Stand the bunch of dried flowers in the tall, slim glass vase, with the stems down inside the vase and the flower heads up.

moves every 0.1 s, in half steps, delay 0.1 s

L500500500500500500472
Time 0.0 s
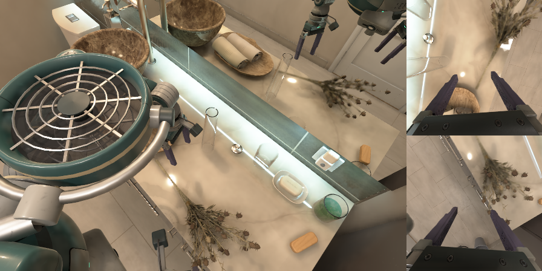C557 R492649250502599517599496511080e483604186 L490656332513599493456500410080e429593352

L501506494499502496500
L501516484499506492500e490492500
L503532471497512484500e484496501
L505544459496518476500e480502501
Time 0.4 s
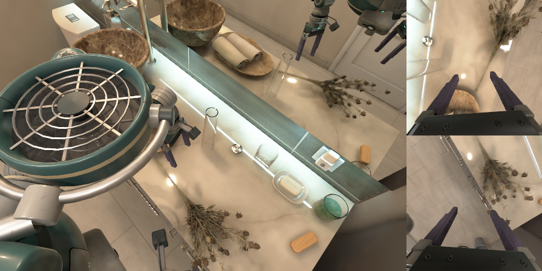C557 R492649250502599517599496511080e483604186 L490658330517598492453501412071e428592352

L506550450495522472500e482498501
L505550446495524470500e488496500
L502548449493524471500
L500544449491526471500
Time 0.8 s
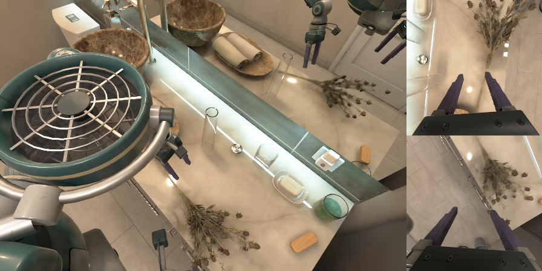C557 R492649250502599517599496511080e483604186 L492668320534593485441509420052e425592352

L498538452491526471500
L496534454491526471500
L493526461491524473500
L493520469492520479500
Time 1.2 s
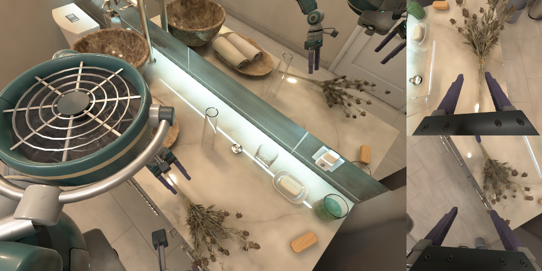C557 R492649250502599517599496511080e483604186 L491676310548583472430518431052e425593353

L494512479495516485500
L495508485496510488500
L496502490497506492500
hold
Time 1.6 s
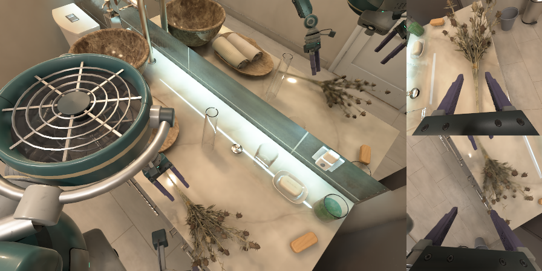C557 R492649250502599517599496511080e483604186 L490679306554577464426523437052e424596353

hold
hold
L514520489502500500492
L527540481502502500500
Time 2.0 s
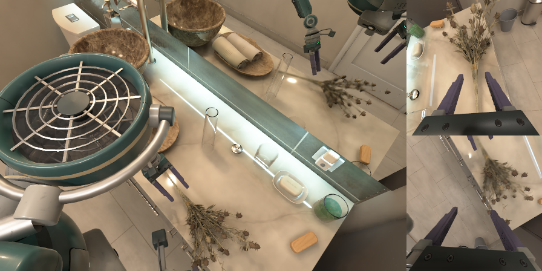C557 R492649250502599517599496511080e483604186 L490679306554576464425523438052e424596353

L532548474
L529544479
L524534484
L518526489
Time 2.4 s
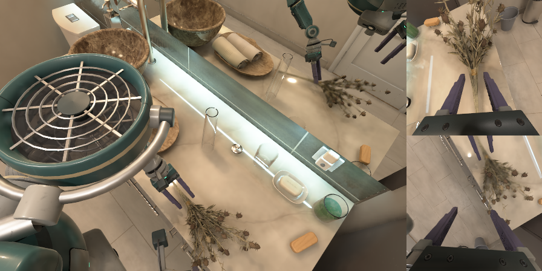C557 R492649250502599517599496511080e483604186 L496688301554576464425524439044e431607353

L509514494
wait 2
L500500500500500500460
L500500500500500500460
L500500500500500500460
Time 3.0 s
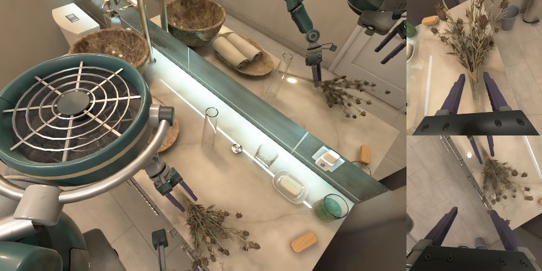C557 R492649250502599517599496511080e483604186 L498691300554576464425524439044e434611352

hold
L500500500500500500462
hold
hold
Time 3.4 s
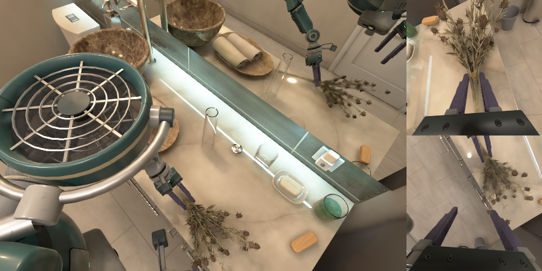C557 R492649250502599517599496511080e483604186 L498691300554576464425524439020e434611352

hold
hold
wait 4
Le492506499
hold
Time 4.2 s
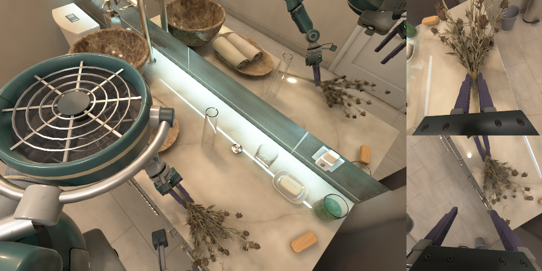C557 R492649250502599517599496511080e483604186 L498691300554576464425524439014e434611352

hold
Le496506499
hold
Le490510500
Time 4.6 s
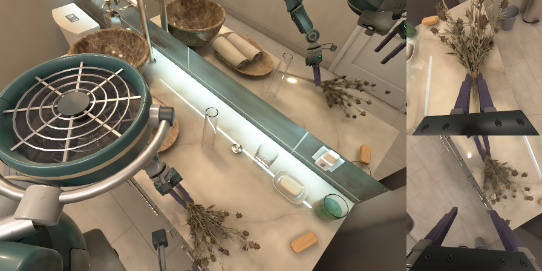C557 R492649250502599517599496511080e483604186 L498691300554576464425524439014e432612352

hold
Le488514498
hold
Le486514498
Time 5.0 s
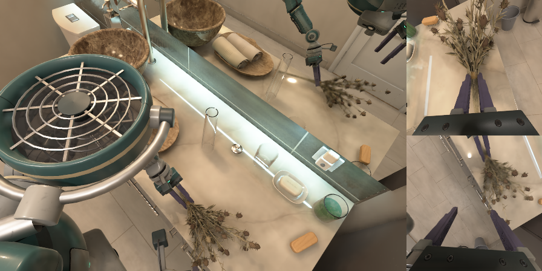C557 R492649250502599517599496511080e483604186 L498691300554576464425524439014e431614352

Le481520497
L500500500e481522495
Le481522495
Le476528492
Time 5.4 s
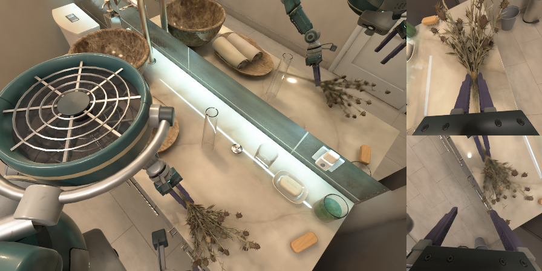C557 R492649250502599517599496511080e483604186 L498691300553576464425524439014e426619351

Le472536488
Le469540485
Le468544481
Le468546477
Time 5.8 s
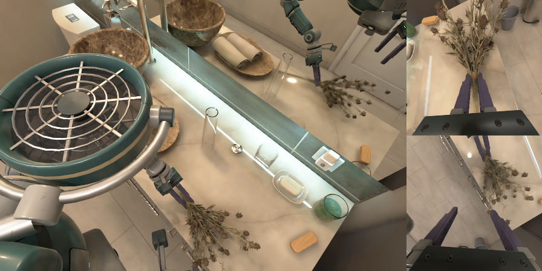C557 R492649250502599517599496511080e483604186 L498691300553576464425524439014e420627348

Le469550471
Le470552466
L500500500e473552460
L507490507500498498500e485538470
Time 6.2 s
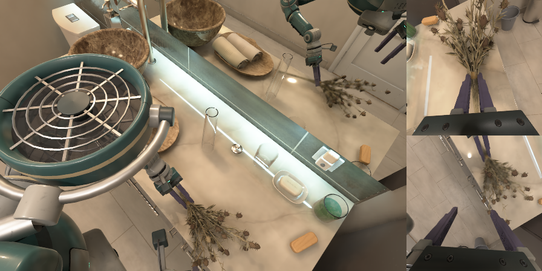C557 R492649250502599517599496511080e483604186 L498691300554576464425524439014e416634344

L521476515497496496500e498514490
L535456527497494492500
L547436539494492487500
L549422549491490483500
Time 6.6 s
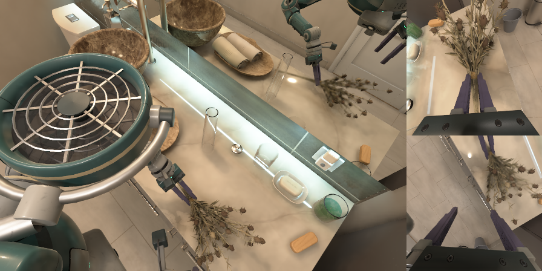C557 R492649250502599517599496511080e483604186 L503684304557574464427525436014e415637342

L547410553491488481500
L540404556490486479500
L532402558490484477500
L522400557488482478500
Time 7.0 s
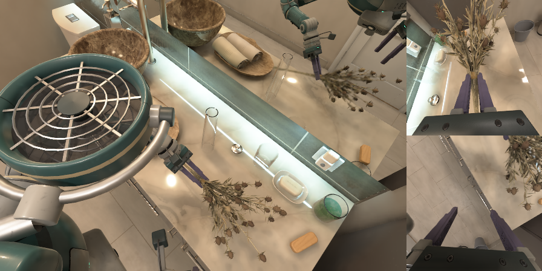C557 R492649250502599517599496511080e483604186 L511668313568564465436529429014e415634344

L515398556488482478500
L511398557488484476500
L508396560488484476500
L504396558488484476500
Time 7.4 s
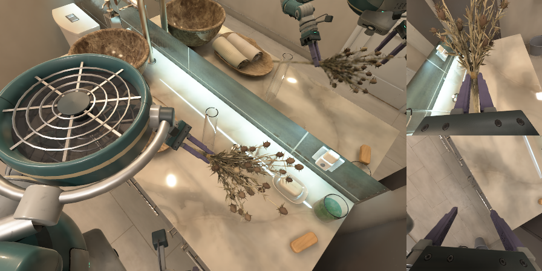C557 R492649250502599517599496511080e483604186 L514647325581549469450532420014e413634343

L502396559488482474500
L500398559486482474500
L498398559486484474500
L498394559487484472500
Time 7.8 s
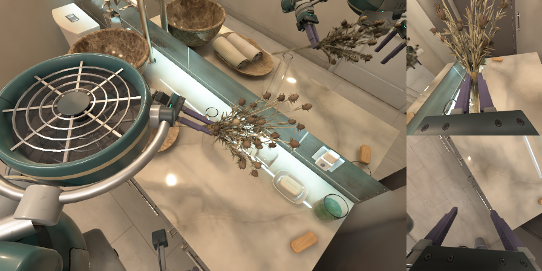C557 R492649250502599517599496511080e483604186 L515625337592531475466532412014e413635342

L498394559487484470500
L500394559485482470500
L501398557485482468500
L502404550485482468500
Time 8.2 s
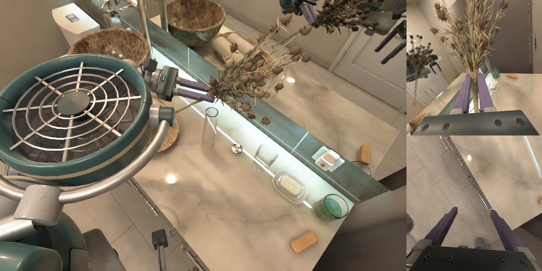C557 R492649250502599517599496511080e483604186 L514604350598510484482528406014e416634344

L505412544485482468500
L507422539485482468500
L510430533484482466500e512498502
L512442524484482466500
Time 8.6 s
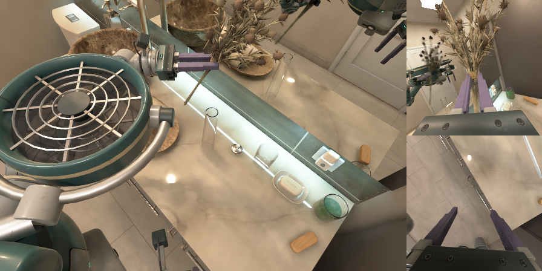C557 R492649250502599517599496511080e483604186 L515585359599487497499519402014e420633345

L512454514485482468500
L511468506485484472500
L510480500488488478500
L510488496491490483500
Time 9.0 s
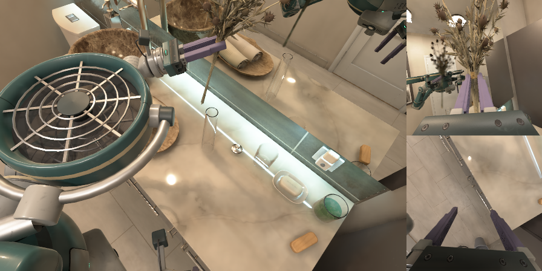C557 R492649250502599517599496511080e483604186 L517575363593466511514507401014e424635344

L507494495494492487500
L504498497497496492500
hold
hold
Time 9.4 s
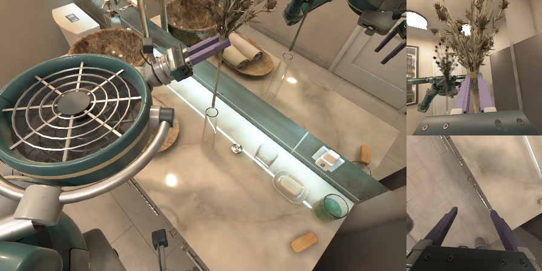C557 R492649250502599517599496511080e483604186 L519573362589457518520500402014e430640340

L500502500
L500516498500498500500
L500534498500498502500
L500554498
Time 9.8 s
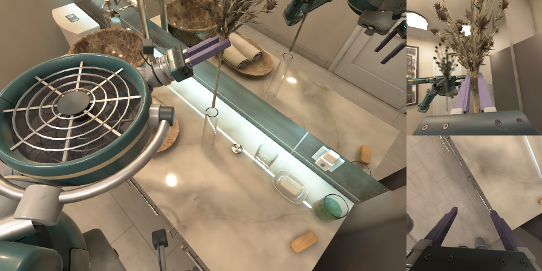C557 R492649250502599517599496511080e483604186 L519575362588457519521500402014e430642338

L500570500
L500590502
L500602502500498500500
L500610500
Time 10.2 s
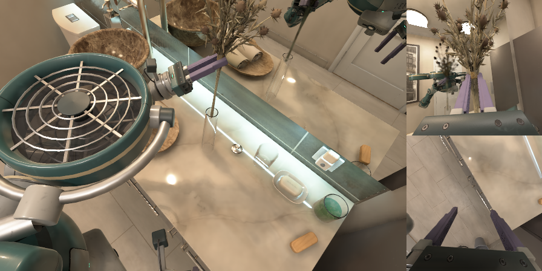C557 R492649250502599517599496511080e483604186 L519589362589458519521500402014e423646335

L500616500
L500616502e466486506
L500610502500498500500e488498498
L502596498e499504496
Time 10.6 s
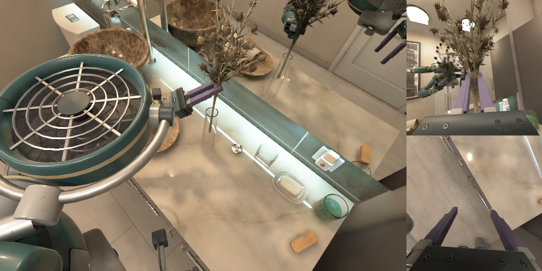C557 R492649250502599517599496511080e483604186 L519612362588458520522500402014e413644335

L500574500e504504497
L500552502
L502538500
L502526500
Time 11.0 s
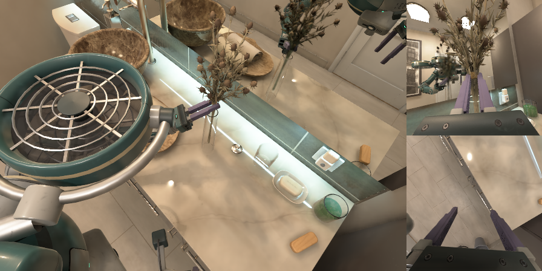C557 R492649250502599517599496511080e483604186 L519628362588457520523500403014e413645334

L500518500
hold
hold
hold
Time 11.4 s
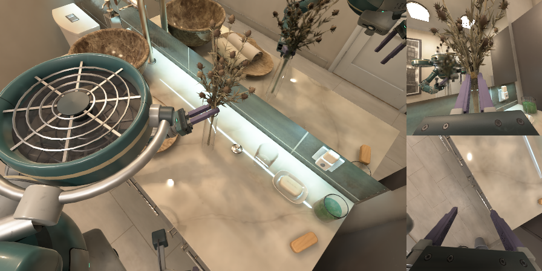C557 R492649250502599517599496511080e483604186 L519632362588458520523500403014e414645334

L500500500500500500540
L500500500500500500540
L500500500500500500540
L500500500500500500540
L500500500500500500537
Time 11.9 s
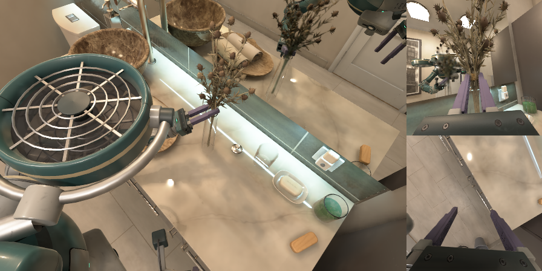C557 R492649250502599517599496511080e483604186 L519632362588458520523500403023e414645334

hold
hold
hold
hold
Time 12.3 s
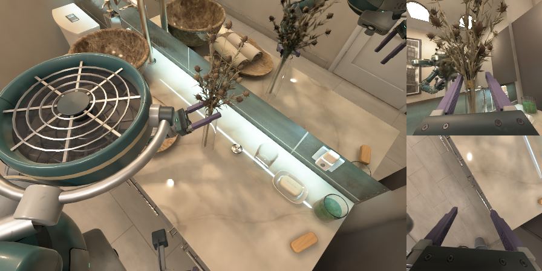C557 R492649250502599517599496511080e483604186 L519632362588458520523500403054e414645334

hold
L492500499500500502520
L477500496499500506500
L458502491496500513500
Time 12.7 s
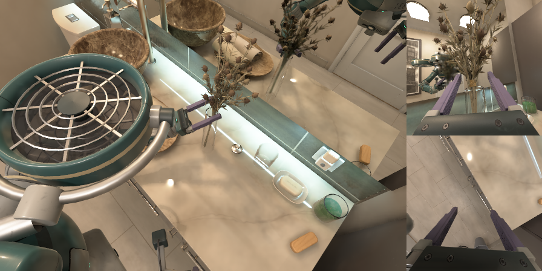C557 R492649250502599517599496511080e483604186 L518632362588458520523501403068e413645334

L441502485495500519500
L431500485494500525500
L428498484495500529500
L435496485495500529500
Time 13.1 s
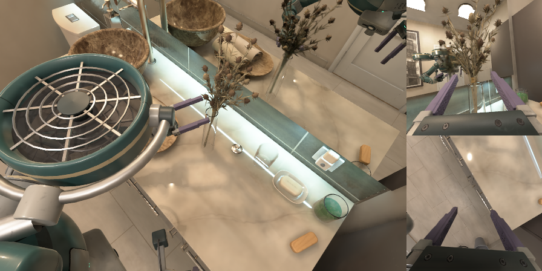C557 R492649250502599517599496511080e483604186 L507633359593471522523500403080e399641331

L441496485494500527500
L451496488494500523500
L462496490495500517500
L477498494498500511500
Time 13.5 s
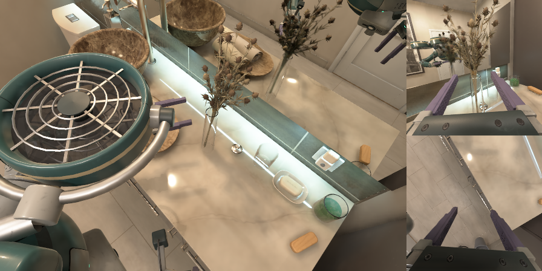C557 R492649250502599517599496511080e483604186 L495632356597491523523501403080e384632325

hold
hold
L500498500500500500500
hold
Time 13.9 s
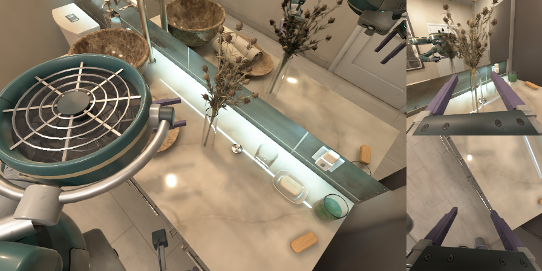C557 R492649250502599517599496511080e483604186 L492632356597496523523501403080e381629324

L500500500
hold
hold
hold
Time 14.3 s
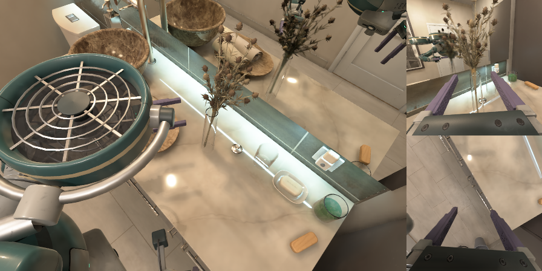C557 R492649250502599517599496511080e483604186 L492632355597496523523501403080e381629324

hold
hold
hold
hold
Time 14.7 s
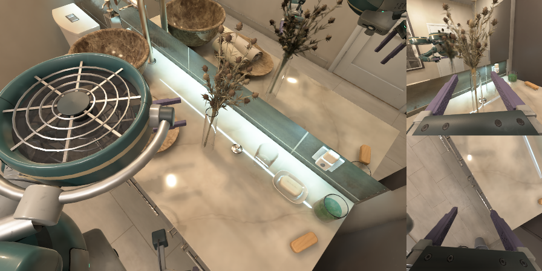C557 R492649250502599517599496511080e483604186 L492632355597496523523501403080e381629324

hold
hold
hold
hold
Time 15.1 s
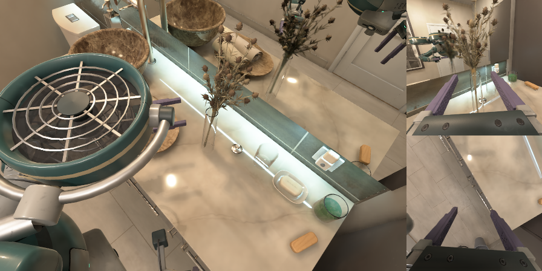C557 R492649250502599517599496511080e483604186 L492632355597496523523501403080e381629324

done
